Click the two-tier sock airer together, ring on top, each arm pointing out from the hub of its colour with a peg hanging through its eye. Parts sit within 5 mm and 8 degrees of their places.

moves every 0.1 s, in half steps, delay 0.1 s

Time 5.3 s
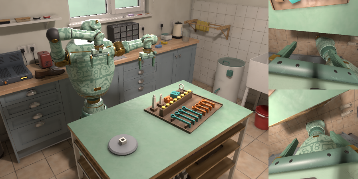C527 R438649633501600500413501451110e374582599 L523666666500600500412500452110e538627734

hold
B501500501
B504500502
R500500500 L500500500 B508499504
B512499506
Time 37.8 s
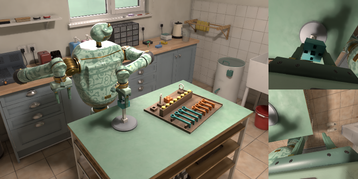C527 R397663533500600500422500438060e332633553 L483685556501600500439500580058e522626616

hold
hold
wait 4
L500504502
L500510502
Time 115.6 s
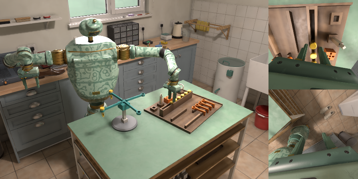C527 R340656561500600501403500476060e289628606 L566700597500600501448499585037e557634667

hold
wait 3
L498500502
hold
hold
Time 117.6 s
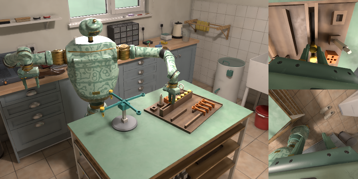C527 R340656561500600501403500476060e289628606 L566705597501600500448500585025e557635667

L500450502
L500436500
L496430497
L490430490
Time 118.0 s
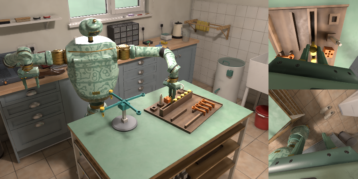C527 R340656561500600501403500476060e289628606 L566693597501600500448501585025e557633668

L467436462502502500500
L445444433502504500500e500486431
L430450416500506500500e495480415
L423456408500506500500e488478410
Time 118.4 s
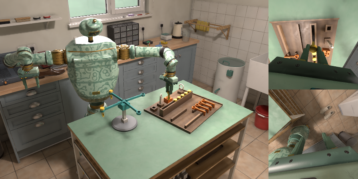C527 R340656561500600501403500476060e289628606 L557679587501600500450500586025e557631660

L421460408500506502500
L422460406500506502500
L421462408498506500500
L419462407498508500500
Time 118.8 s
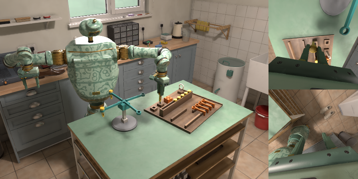C527 R340656561500600501403500476060e289628606 L540670566500600501454499589025e552626638

L421460408498508500500
L421460408498506500500
L421462408498506500500
L423464408498506502500
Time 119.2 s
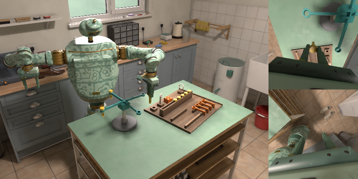C527 R340656561500600501403500476060e289628606 L522662545500600501459499591025e540620616

L430468416498506500500
L441480430498504500500
L462502455498502500500
L482520478498502500500
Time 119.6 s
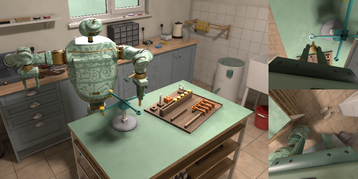C527 R340656561500600501403500476060e289628606 L508656527500600501462499592025e518616598

L496522491
L500516498
L502510500
L502506502
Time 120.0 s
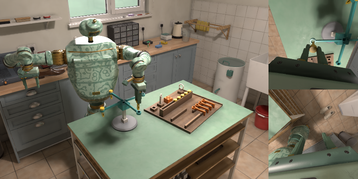C527 R340656561500600501403500476060e289628606 L507660525500600500463500593025e514618596

hold
hold
L500500500
hold
hold
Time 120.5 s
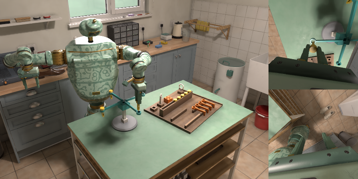C527 R340656561500600501403500476060e289628606 L507661525500600500463500593025e515619596

hold
L502504502
L502510502
L502516502
L502522500
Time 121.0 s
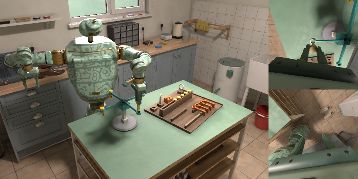C527 R340656561500600501403500476060e289628606 L507662526500600500463500593025e515620596

L502532500
L500540502
L500542502
L500538500
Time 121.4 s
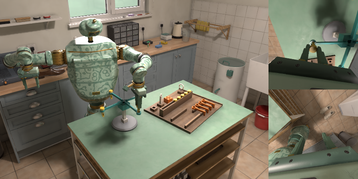C527 R340656561500600501403500476060e289628606 L507670526500600500463500593025e517624596

L500528500
L500514500
L500506502
hold
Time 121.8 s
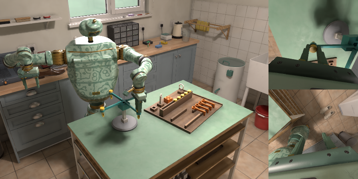C527 R340656561500600501403500476060e289628606 L507676525500600500463500593025e518627596

hold
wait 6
L500500500
L502502500
hold
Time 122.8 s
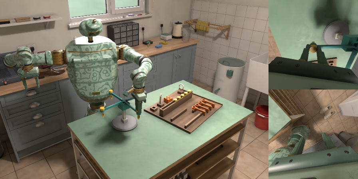C527 R340656561500600501403500476060e289628606 L507676525500600500463500593025e518627596

L500500502498500500512
L500500502
L502500502500500500500
hold
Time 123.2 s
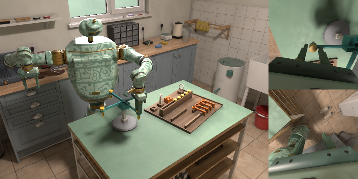C527 R340656561500600501403500476060e289628606 L507677526500600500463501593037e519628597

L500496500
L500482500
L500468502
L498464502
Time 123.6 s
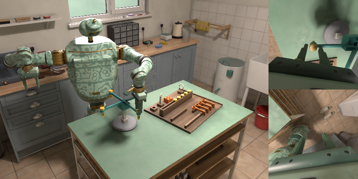C527 R340656561500600501403500476060e289628606 L507674525500600500463500593037e518627596

L500466502
L500478500
hold
hold
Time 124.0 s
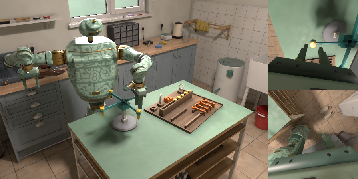C527 R340656561500600501403500476060e289628606 L507669526500600500463500593037e517624596

hold
B496501503
B484505511
B470510521
B462513527
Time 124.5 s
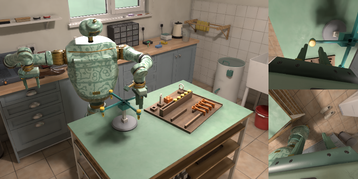C527 R342657562500600502403501474060e291628607 L509669529501600500461500592037e518624601

B461513527
B468510522
B481506513
hold
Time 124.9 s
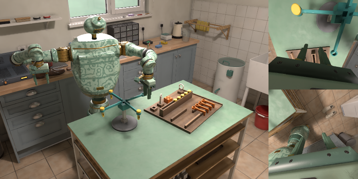C527 R352656576500600501406500467060e297628614 L521668555500600499454501589037e525624626

hold
hold
hold
hold
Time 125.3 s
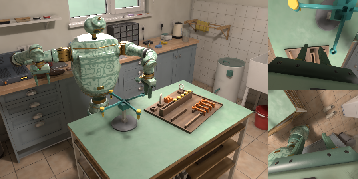C527 R353656575500600501406500466060e297628615 L522669557500600500453500589037e525624628

hold
hold
hold
hold
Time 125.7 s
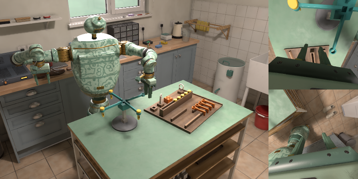C527 R352656576500600501406500466060e297628615 L522669557500600500453500589037e525624628

L510504512
L524510523500502500500
L548520543500506500500
L569530561500508500500
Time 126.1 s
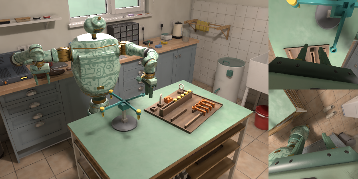C527 R352656576500600501406500466060e297628615 L524670559501600500454500589037e528624631

L582536577500508500500
L589538584500510500500
L589538584500510500500
L589540584502510500500
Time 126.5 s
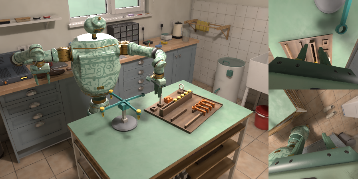C527 R353656576500600501406500466060e297628615 L542678575501600499460501592037e544630647

L589540582502510500500
L591542584502508500500
L586542579500508500500
L577542571500508500500
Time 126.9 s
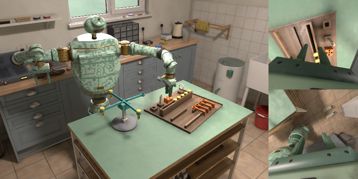C527 R352656576500600501406500466060e297628615 L562687594500600500467500594037e554636665

L553542550500506498500
L529542529
L510532510
L502518502500500500500
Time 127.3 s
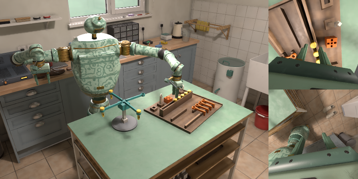C527 R353656576500600501406500466060e297628615 L574697605501600500472500596037e556640675

L500508500
L500506500
hold
hold
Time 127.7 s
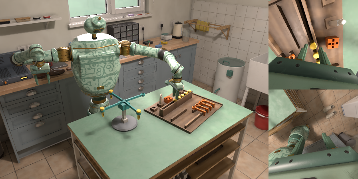C527 R352656576500600501406500466060e297628615 L574700606501600500472500596037e556641675

hold
L500508502
L502518502
L504524501502500502500e497504493
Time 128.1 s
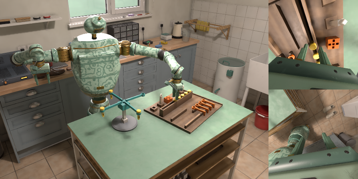C527 R352656576500600501406500466060e297628615 L574701606501600500472500596037e556641675

L504524501e497504493
L502514500e498504498
L500506500500500500463
hold
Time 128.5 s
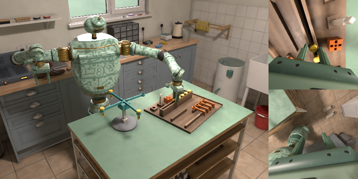C527 R353656576500600501406500466060e297628615 L575705606500600501472499596036e556642674

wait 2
L500498502
L500484502
L500466502
L500448500
